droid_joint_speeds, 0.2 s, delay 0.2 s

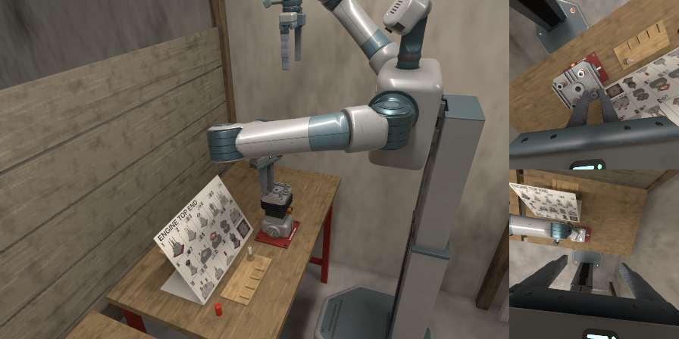R joints 134 24 -90 103 -47 98 -98, 439 -61 705, 0 0 -100, 0 -100 0, 128. L joints 89 29 -108 118 -100 74 -112, 493 100 242, 0 0 -100, 38 93 0, 25. Torso joints 924. Base. Camera 50 1110 977, 38 -78 -50, -91 -40 -6

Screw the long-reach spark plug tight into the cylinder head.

[0.00, 0.00, 0.00, 0.00, 0.00, 0.00, -0.01, 0.00, -0.03, 0.37, 0.00, 0.05, -0.03, 0.01, 0.61, 0.81, -0.001, 0.000, 0.000, 0.00]
